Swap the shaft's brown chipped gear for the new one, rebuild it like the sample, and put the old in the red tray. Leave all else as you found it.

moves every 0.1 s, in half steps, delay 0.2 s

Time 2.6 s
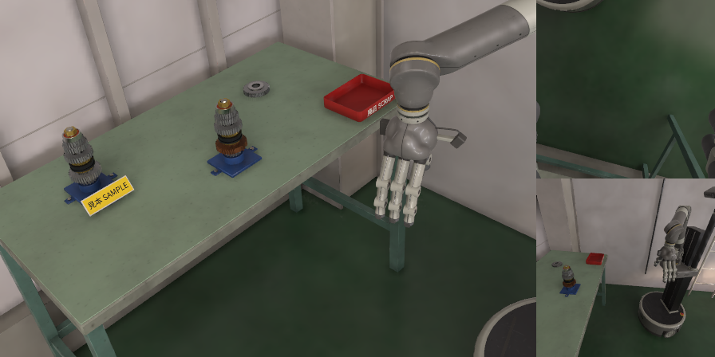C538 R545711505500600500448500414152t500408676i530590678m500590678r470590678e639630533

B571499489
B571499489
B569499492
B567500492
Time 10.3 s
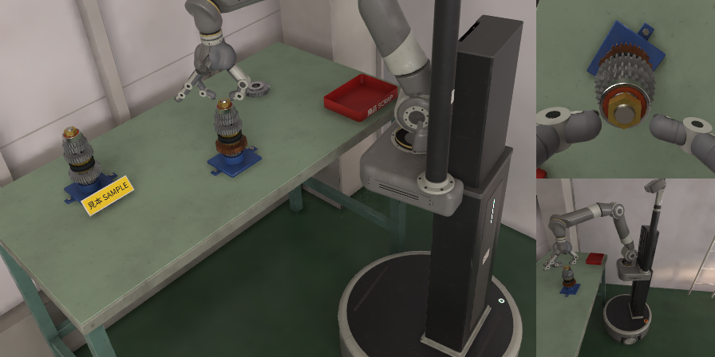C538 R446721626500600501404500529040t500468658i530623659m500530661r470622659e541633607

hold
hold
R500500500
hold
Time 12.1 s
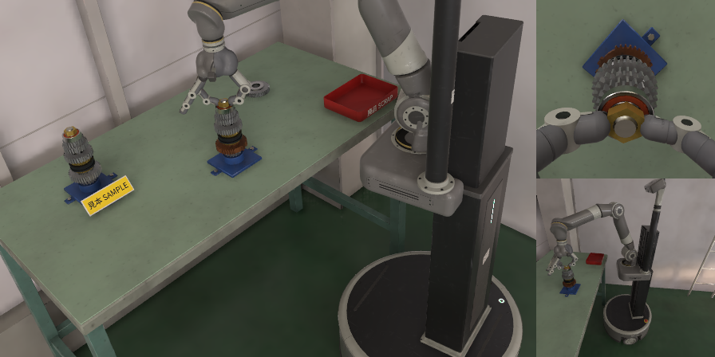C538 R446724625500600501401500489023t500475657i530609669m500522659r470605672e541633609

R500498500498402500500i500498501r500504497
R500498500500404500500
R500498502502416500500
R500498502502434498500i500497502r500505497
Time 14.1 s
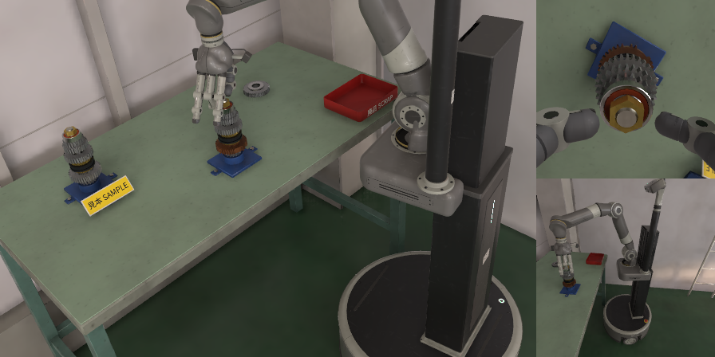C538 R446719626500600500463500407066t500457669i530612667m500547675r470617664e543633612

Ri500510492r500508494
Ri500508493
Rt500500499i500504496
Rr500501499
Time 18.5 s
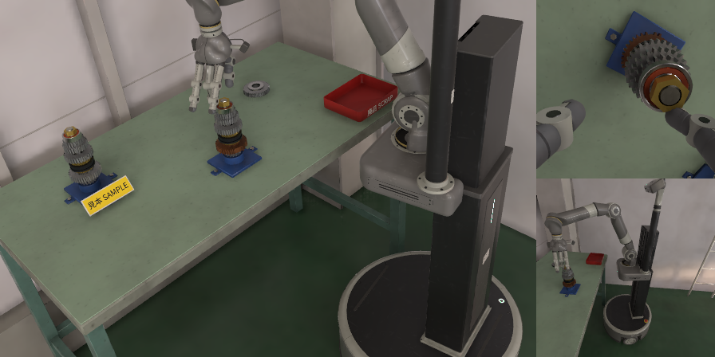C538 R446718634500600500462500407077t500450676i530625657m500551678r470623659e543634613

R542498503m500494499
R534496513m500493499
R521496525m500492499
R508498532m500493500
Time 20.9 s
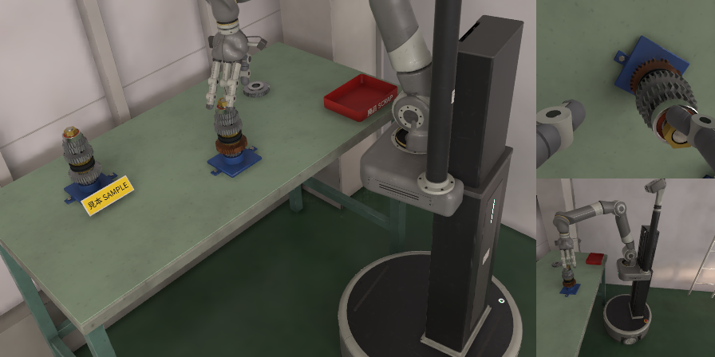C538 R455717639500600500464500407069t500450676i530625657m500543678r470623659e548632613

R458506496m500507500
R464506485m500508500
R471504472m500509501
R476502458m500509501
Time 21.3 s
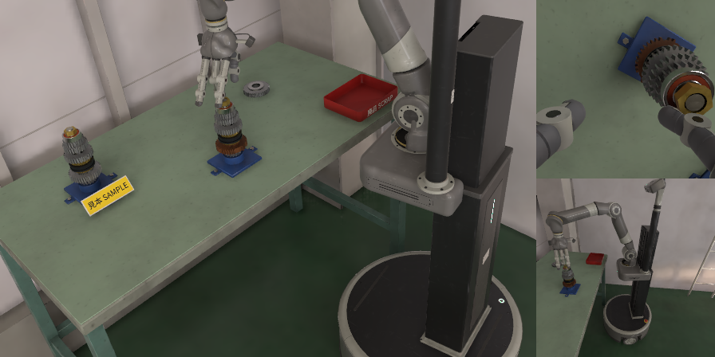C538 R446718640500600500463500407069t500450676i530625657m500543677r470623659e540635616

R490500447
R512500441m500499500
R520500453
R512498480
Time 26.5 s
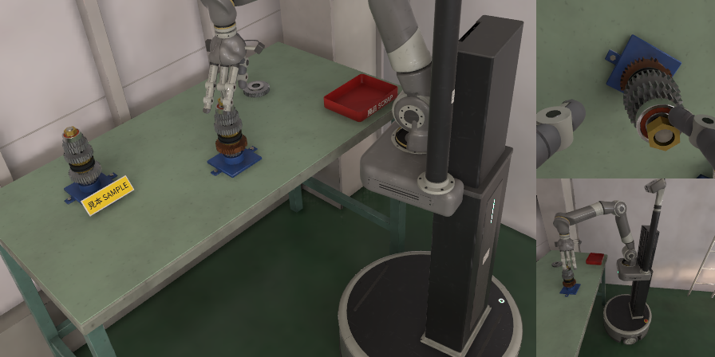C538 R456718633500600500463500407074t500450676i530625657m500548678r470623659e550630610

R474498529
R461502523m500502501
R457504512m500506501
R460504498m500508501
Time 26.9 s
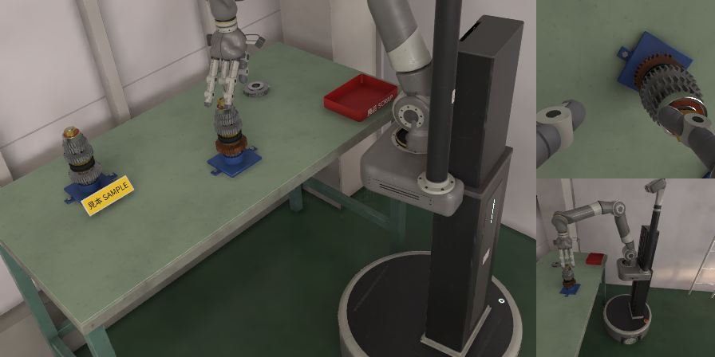C538 R453717640500600500463500407066t500450676i530625657m500539677r470623659e546633614

R466504487m500509501
R473504474m500508501
R477502461m500504500
R490500451m500500499
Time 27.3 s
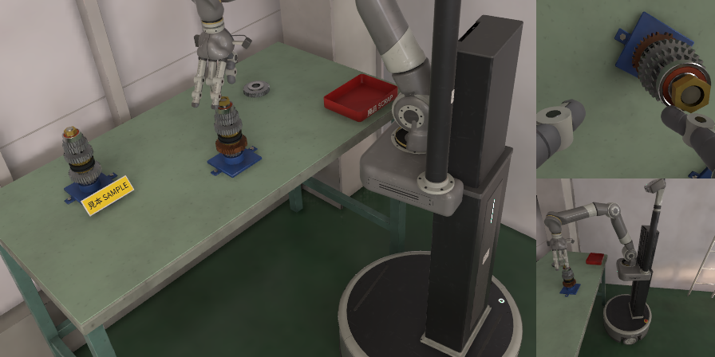C538 R444718639500600500463500407075t500450676i530625657m500548678r470623659e539636616

R512498443
R522498453m500499500
R515498478
hold
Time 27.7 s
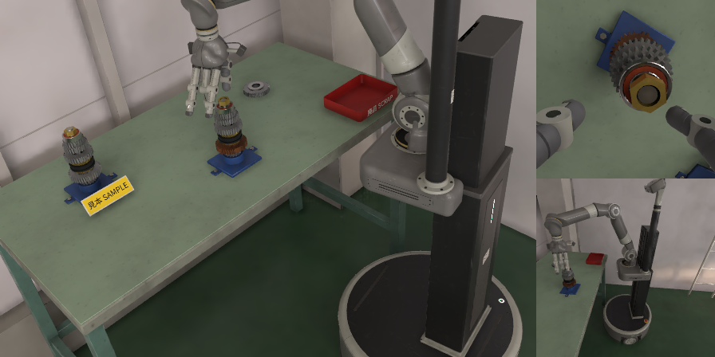C538 R445718627500600500463500407074t500450676i530625657m500548678r470623659e541634612

hold
hold
hold
hold
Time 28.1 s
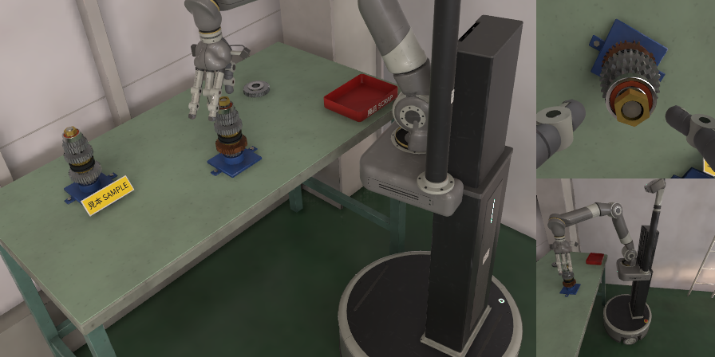C538 R445718627500600500463500407074t500450676i530625657m500548678r470623659e542634612

R500500502
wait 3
Rt500498501i500498501m500502500r500501499
Rt500487504i500491508m500512503r500493506
Rt500476504i500479515m500527503r500485511
Rt500467501i500472518m500531501r500477515
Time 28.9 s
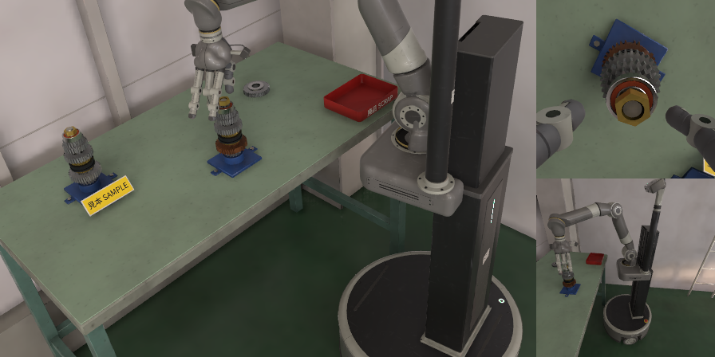C538 R445718627500600500463500407082t500447677i530622659m500552679r470621660e542634612

Rt500471498i500475514m500528497r500480512
Rt500481497m500518497r500482509
Rt500488497
Rt500494498m500503499r500494502
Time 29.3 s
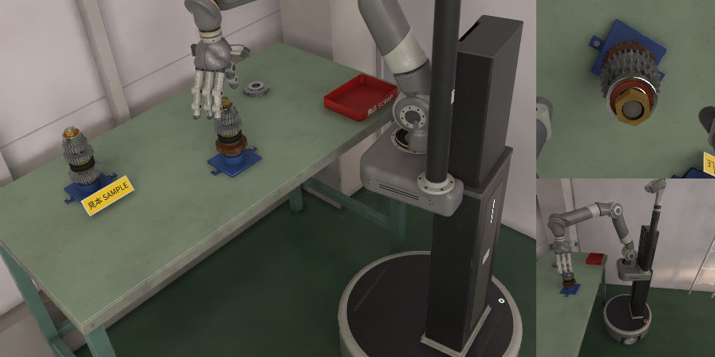C538 R445718627500600500463500407151t500413678i530593677m500587679r470597676e542634612

hold
R500502500500504500500t500508499i500491500m500491500r500491500
R500504498500508500500t500512500i500487500m500488500r500488500
R503510496500516500500i500489499m500489499r500489499
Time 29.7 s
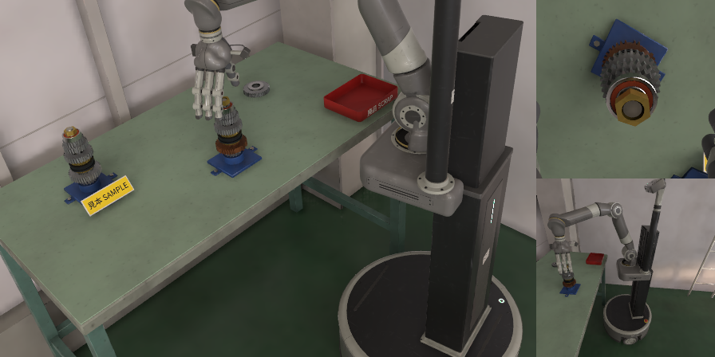C538 R445719627500600500461500408149t500413677i530585679m500585679r470585679e542634612

R503516496498524502500t500508499i500490499m500490499r500490499
R503522495498528502500t500507500i500489500m500489500r500489500
R505526495500528502500t500507499i500488500m500488500r500488500
R503540496500520502500t500507499i500488500m500488500r500488500
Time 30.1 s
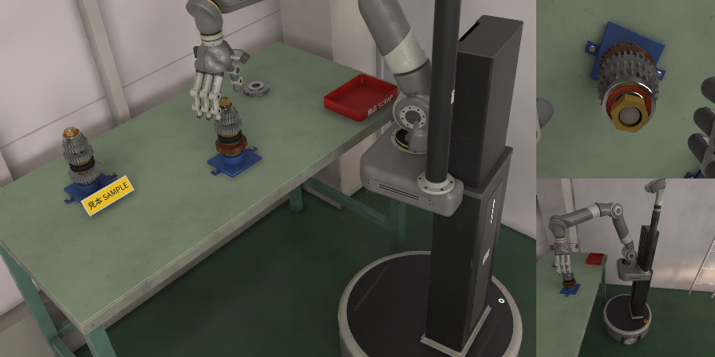C538 R446723626499600499444499417124t500423677i530570678m500570678r470570678e542634612

R502560498t500507499i500495500m500495500r500495500
R500566500t500508500i500495500m500495500r500495500
R500552500500500500500t500509500i500496500
R502534500t500501500i500497500
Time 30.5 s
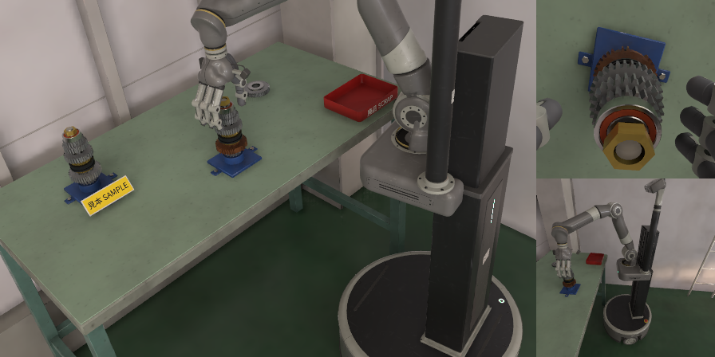C538 R446734626499600499439498421108t500430676i530562678m500562678r470562678e540634612

R502524500t500513501i500491500m500491500r500491500
R500516502t500504500i500499500m500499500r500499500
Rt500505500i500498500m500498500r500498500
Rt500500499i500503500m500503500r500503500
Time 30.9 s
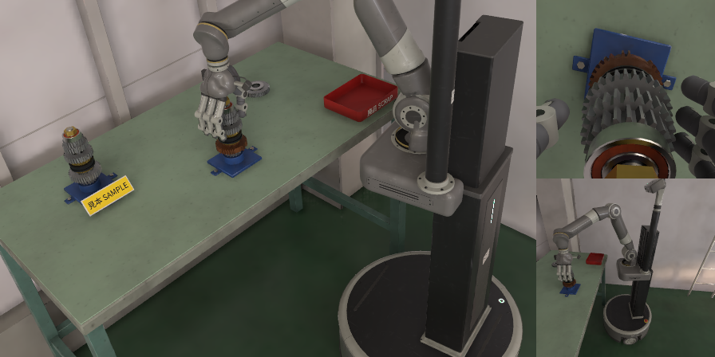C538 R446740626499600499439498421093t500439677i530556678m500556678r470556678e538635613

hold
Rt500499500
Rt500508500i500491500m500491500r500491500
Rt500513500i500488500m500488500r500488500
Ri500488500m500488500r500488500
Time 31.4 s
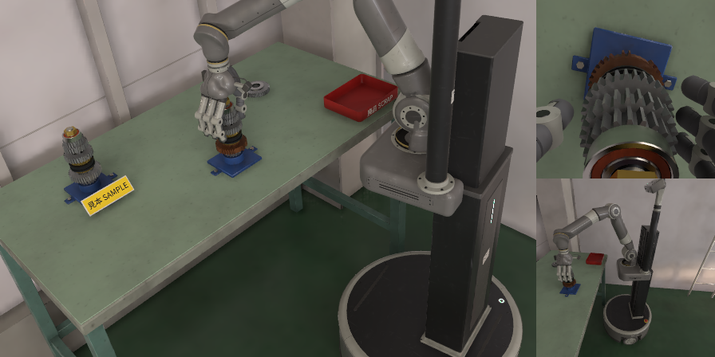C538 R446740626499600499439498421093t500440676i530556678m500556678r470557678e538635613

Rt500510500i500488500m500494500r500488500
Rt500510500i500495500m500501500r500495500
R502500500t500498500i500495500r500495500
Rt500505499m500495499
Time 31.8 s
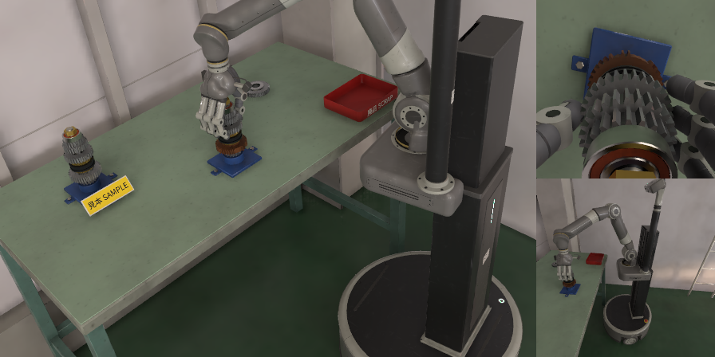C538 R446740626499600499439498421076t500452676i530543678m500551678r470542678e538635613

Rt500519496i500490498m500486498r500491498
Rt500533492i500484497m500480498r500485497
Rt500536490i500482496m500479497r500484496
R500492500t500536490i500480496m500476497r500483497
R500480500t500536490
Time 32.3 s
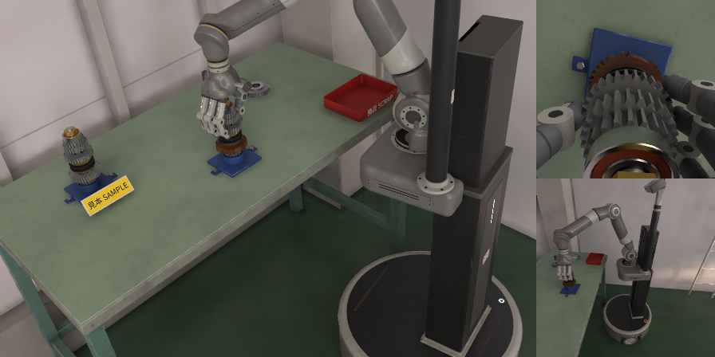C538 R446740626499600499439498421073t500453675i530541678m500550678r470538677e538635613

R500454500
R498420500m500478497
R500394498
R500380500
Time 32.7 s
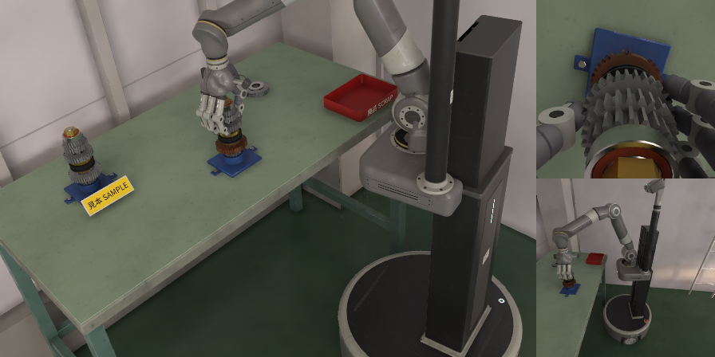C538 R446733626499600499439498421073t500453675i530540678m500550678r470538678e541634612

R484388509500502500500
R457414520500508500500
R430454533500512500500
R412488539500514500500
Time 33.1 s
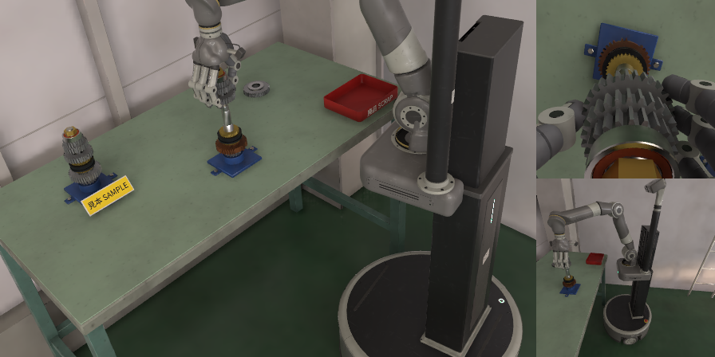C538 R442711628498600499437498422073t500453675i530540678m500550678r470538678e540634612

R410512539500516500500
R412526539500518500500
R423542535500516502500
R437560530500512502500
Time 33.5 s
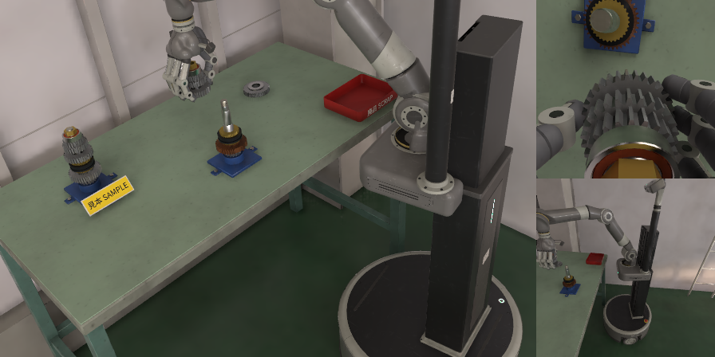C538 R422714637500600499428499431073t500453675i530540678m500550678r470538678e520648618

R453574521502508502500
R469584514
R482588507
R493592505499500504500
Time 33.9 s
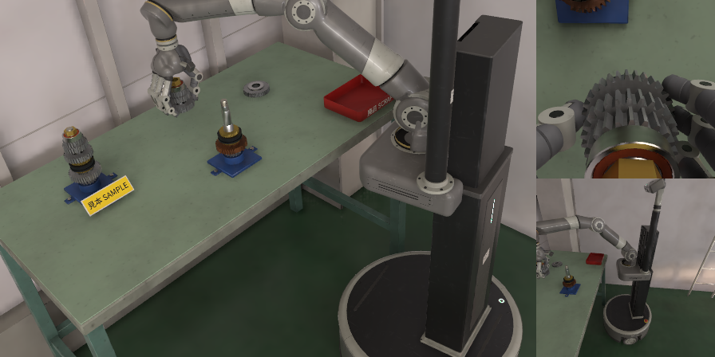C538 R411733642500600499424499436073t500453675i530540678m500550678r470538678e508660622

R500592502
R502590498
R502580498
R502562498
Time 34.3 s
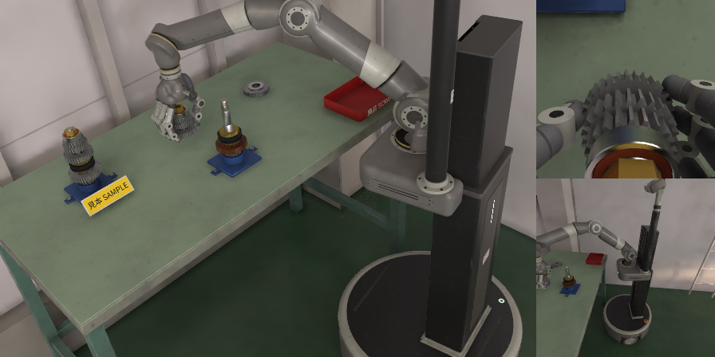C538 R410758643499600499423499436073t500453675i530540678m500550678r470538678e505664625

R504540499
R502520498
R502506500
R502496500
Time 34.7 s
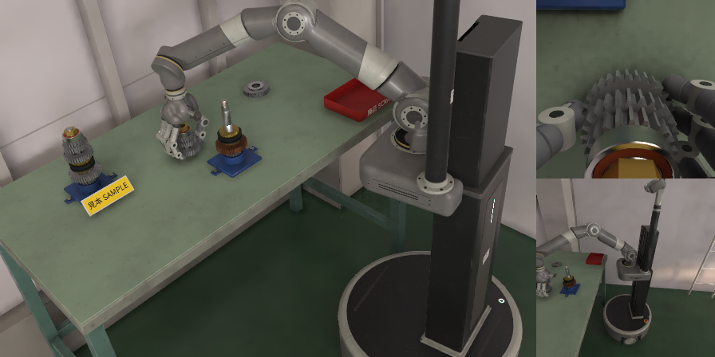C538 R410769643499600499424498436073t500453675i530540678m500550678r470538678e503667626

hold
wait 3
R502500500t500531494i500487499m500481498r500489499
Rt500510503i500505502m500495503r500508502
Rt500486507i500549499m500518504r500547501
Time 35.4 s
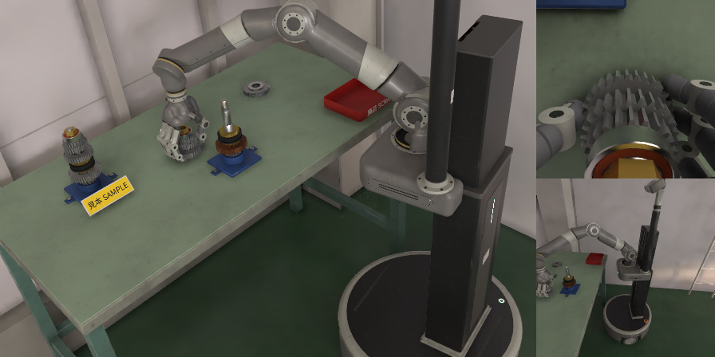C538 R410769643498600499424498436073t500454676i530541678m500550679r470539679e503668626

Rt500460502i500570487m500534500r500568490
R500506498t500455497i500563481m500531498r500571476
Rt500468496i500533484m500519497r500537483
Rt500481494i500519487m500511497r500516489
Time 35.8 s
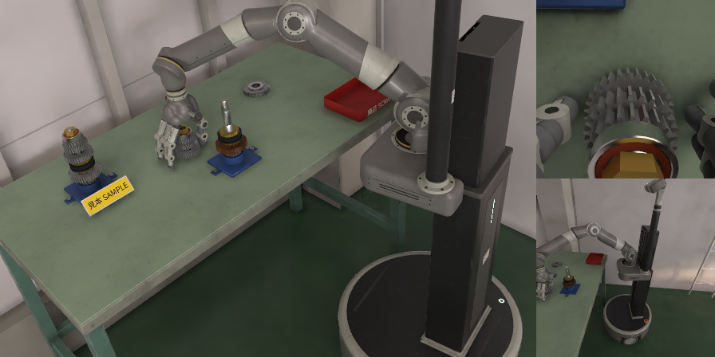C538 R410768642498600499424498436140t500419680i530610667m500583680r470612667e503667626

Rt500489495i500511491r500508493
Rt500492496i500507494m500504499r500507494
R500494500t500505499m500492500
R500480500t500513501m500488500
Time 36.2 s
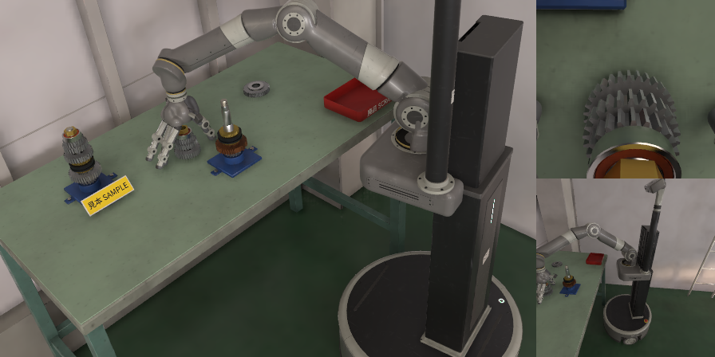C538 R410769643498600499424498436152t500407675i530623658m500590678r470623658e503668626

R500456500t500514501m500489500
R502430500t500511500m500490499
R511416496500502500500t500508500m500489500
R529416488500506498500t500507500m500489500
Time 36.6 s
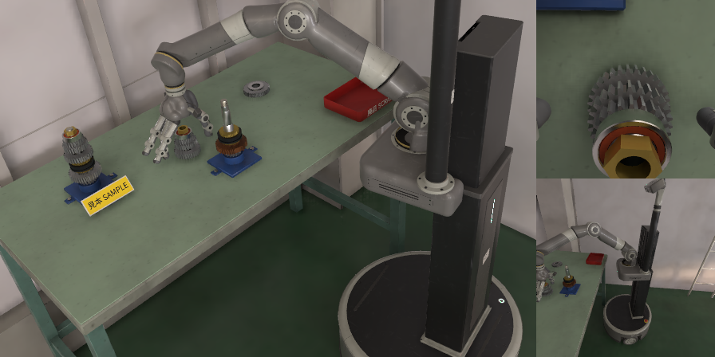C538 R410759643498600499424498435132t500421676i530624657m500576678r470625657e505665625

R552426476500508498500t500506500m500488500
R572444466500512498500t500507500m500489500
R586458460500516498500t500507500m500489500
R590464457500516498500t500508500m500495500
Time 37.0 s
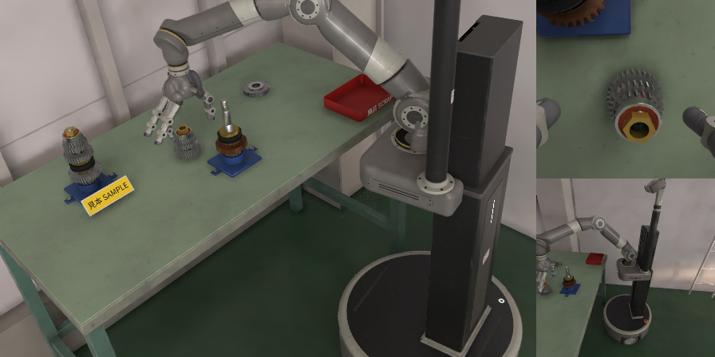C538 R423742637498600500419498442107t500430676i530624657m500560678r470625657e516651621

R590472457501516496500t500509500m500495500
R590488457499516496500t500509500
R572514466498514498500t500509500m500498500
R540536482t500506500i500498502m500486499r500497502
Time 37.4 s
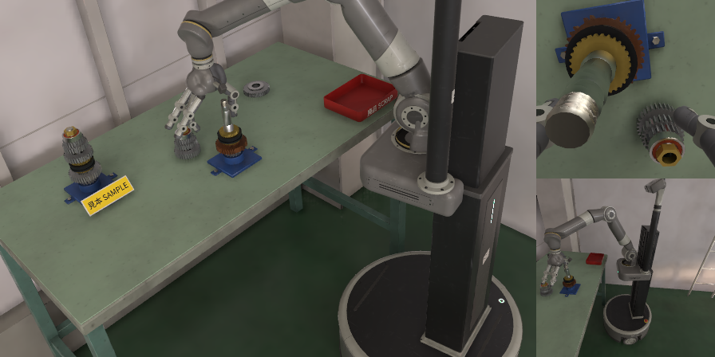C538 R440738628499600500413499451093t500438676i530624657m500554678r470625657e534638613

R514542493t500500499i500501500m500499500r500499500
R502534498t500502499m500503500r500501499
R502520498
hold
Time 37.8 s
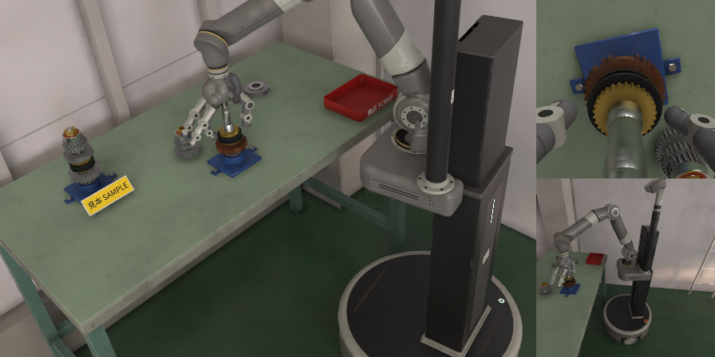C538 R446746626500600500411500454086t500442676i530625656m500552678r470624657e536636612

hold
hold
Rt500509500m500491500
Rt500512500m500488500
Rt500512500m500488500
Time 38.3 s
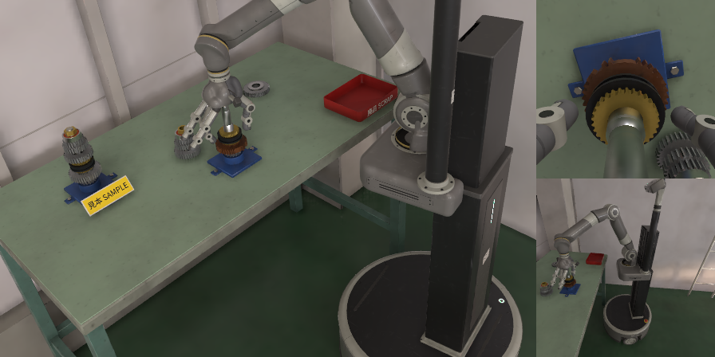C538 R446746625500600500411500454078t500447676i530625657m500549678r470625656e536637613

Rt500503500i500499501m500495499r500499501
Rt500513498i500497503m500479495r500495504
Rt500526494i500494506m500460487r500493506
Rt500534491i500491507m500449481r500492506
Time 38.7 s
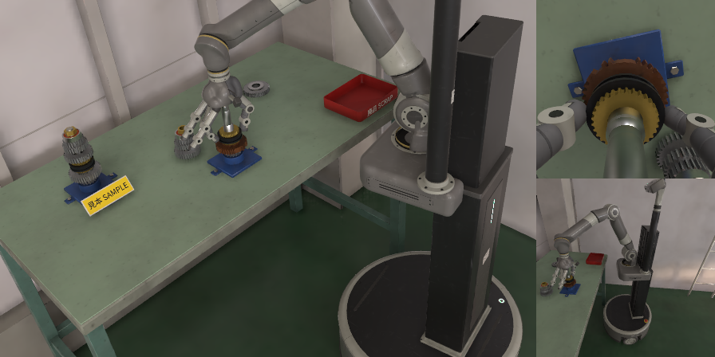C538 R446747625500600500411500454065t500454675i530623658m500543677r470622659e535637613

Ri500490508r500492506
R500490500t500536490i500492506m500448480r500492506
R500478500i500496503r500492505
R500452502r500492505
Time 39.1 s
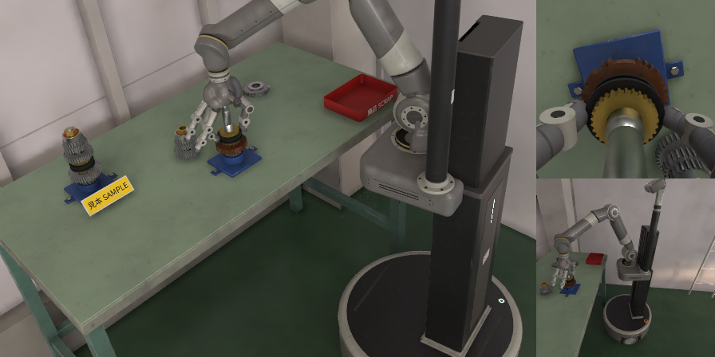C538 R446746625500600500411500454064t500455675i530610669m500542677r470614665e536637613

R500424500r500492505
R500400500i500499500r500492504
R500390500r500492504
R497394495r500493504
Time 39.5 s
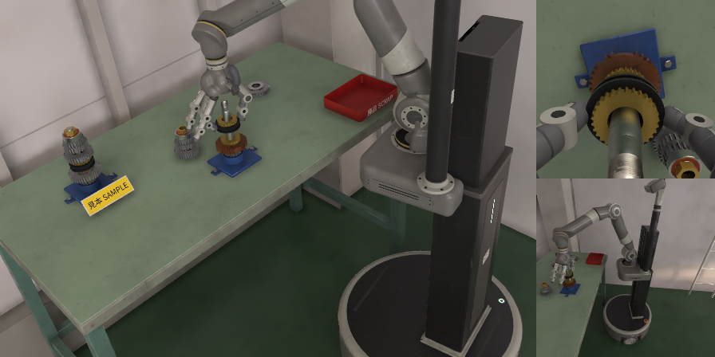C538 R446728625499600500411499454063t500455675i530607671m500542677r470602672e540634611

R488400487500502498500i500495503
R477426473500512498500i500493504r500495503
R466464456500526500500
R456496444500534500500
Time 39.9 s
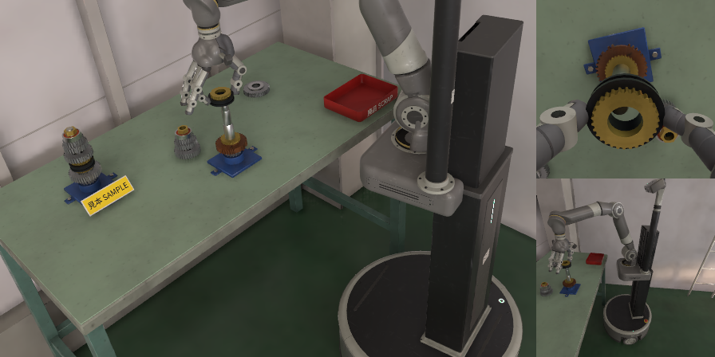C538 R443711622500600500410500457063t500455675i530603673m500542677r470597675e541633609

R448508436500536500500i500497501
R448518436500536500500
R451528439500536500500i500497501
R456538446500536500500i500497501
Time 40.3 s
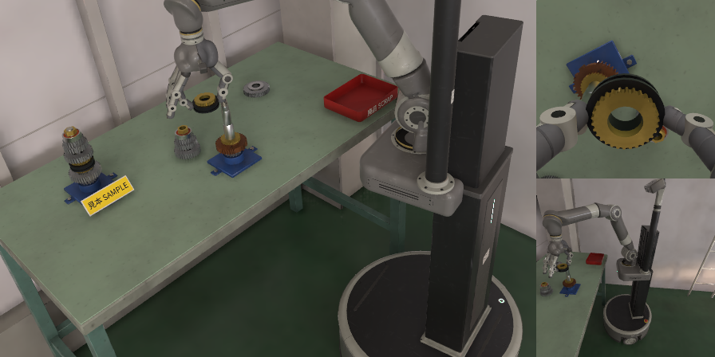C538 R431713607500600500401500487063t500455675i530598675m500542677r470595676e531638606

R462552456500534502500
R471568463500524502500
R479584471
R486598481
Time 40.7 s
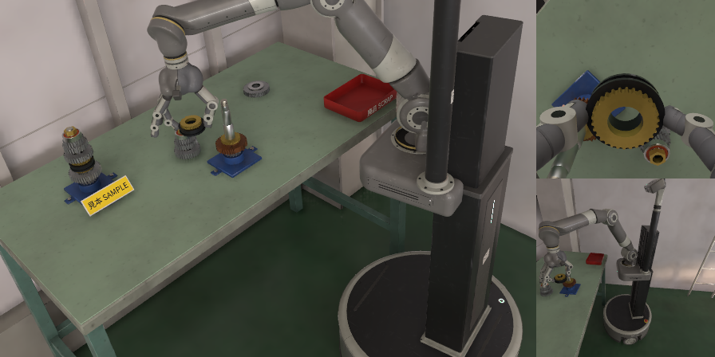C538 R424725599501600501400501508063t500455675i530595676m500542677r470595676e521644603

R492602490
R498602498
R502602500
R502594500
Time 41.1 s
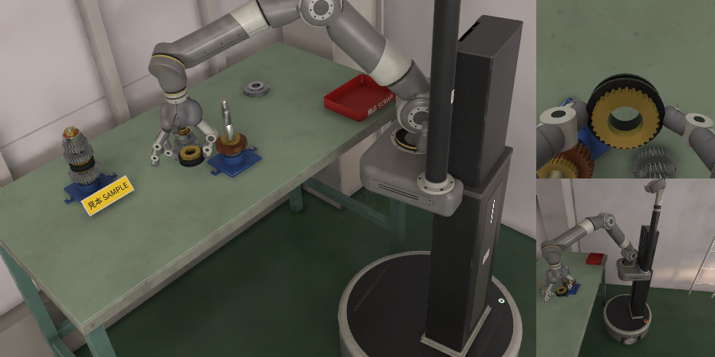C538 R421751596501600501400501509063t500455675i530595676m500542677r470595676e514649603

R502576500
R504552503500500502500
R502532502
R502516500
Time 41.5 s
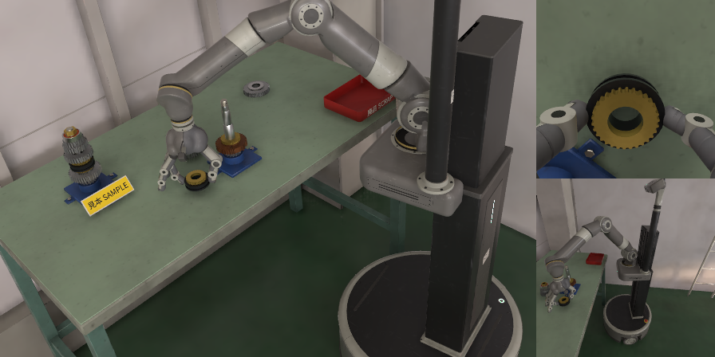C538 R421767596500600500400500509063t500455675i530595676m500542677r470595676e510654604

hold
hold
hold
hold
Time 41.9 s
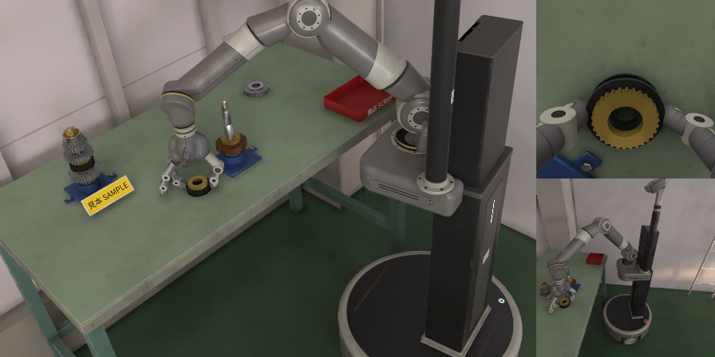C538 R421769596500600500400500509063t500455675i530595676m500542677r470595676e509654604

R500500500t500519496m500472493
Rt500499500m500499500
Rt500499500m500501500
R502496500t500498500m500502500
R502488502t500497500m500503500
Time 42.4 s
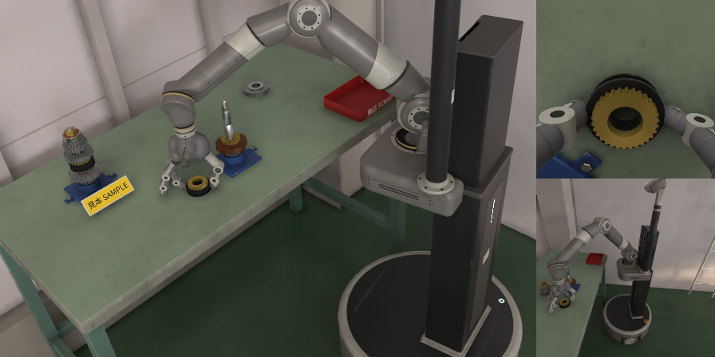C538 R421769596500600500400500509068t500453675i530595676m500544678r470595676e509654604

R503476505t500493500i500508496m500507500r500509496
R510456512t500484500i500518490m500516500r500517491
R518440520502500498500t500484500i500520488m500517500r500520488
R527442528512498500500i500518488r500518487
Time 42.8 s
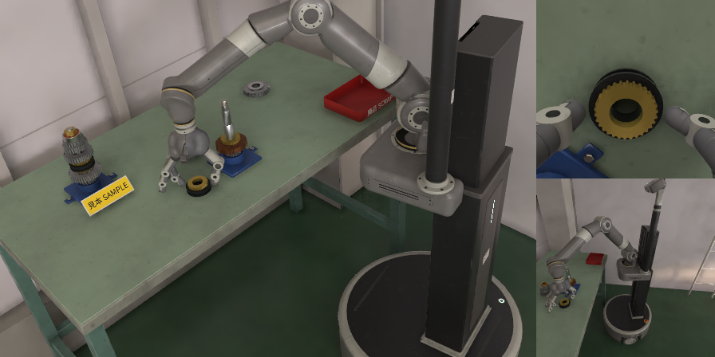C538 R422763597500600500400500509082t500447676i530603672m500552678r470603673e512652605

R530456533523494499500i500512491m500505500r500513490
R533462537531494498500i500508494r500509493
R539466541533494499500i500504496r500505496
R543468548535492499500i500502498
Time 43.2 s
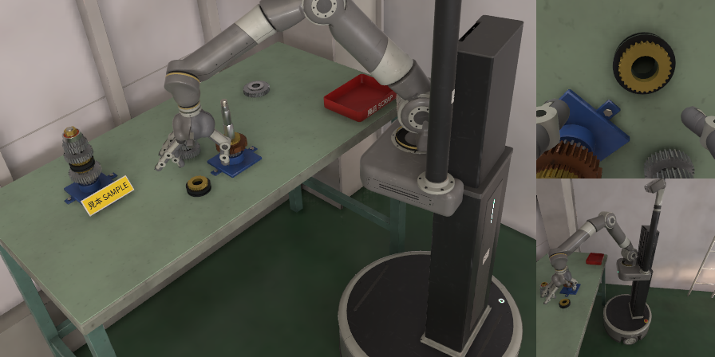C538 R430751606499598518400499505105t500435676i530624658m500564678r470624658e520645601

R546472552535492497500i500503498
R546476552535492497500i500503497r500501499
R547482550535494499500i500503497r500502498
R540502543529494500500
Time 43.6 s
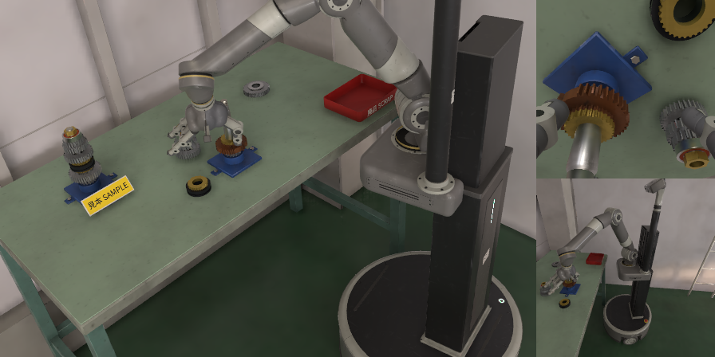C538 R440745617498591542400499498105t500435676i530624658m500564678r470623659e528639596

R530524535523496499500
R518538524515498499500r500503497
R507542507
R504534503
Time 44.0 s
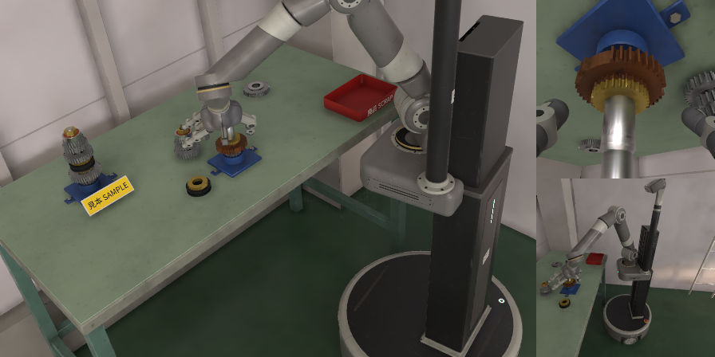C538 R446750624497584554400500496105t500435676i530625657m500564678r470622659e530638594

R500524500
R500512500
hold
R502500500
